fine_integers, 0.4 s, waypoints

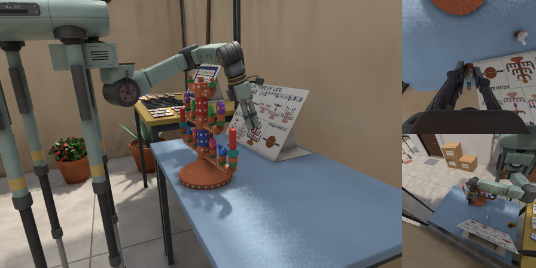R 638 -270 176, 30 -6 -95, 20 98 0, 20. Base. Camera 184 -1040 408, 31 91 -29, 94 -34 -5
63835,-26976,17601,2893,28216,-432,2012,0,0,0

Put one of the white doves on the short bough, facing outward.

58431,-24589,26194,9256,26933,-1374,959,-1,-7,0
